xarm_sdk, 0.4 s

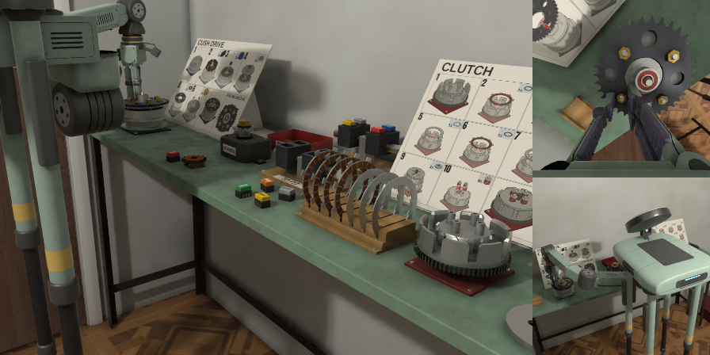R 529 491 107, 0 0 -100, -67 -74 0, 20. Base. Camera -90 -1032 356, 57 76 -31, 81 -59 1
arm.set_servo_cartesian([528.6, 490.6, 107.4, 179.9, -0.1, -42.4])
arm.set_gripper_position(141)
base.move(0.0, 0.0, 0.0)

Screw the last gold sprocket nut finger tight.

arm.set_servo_cartesian([532.9, 488.4, 106.5, 179.9, 0.0, 10.6])
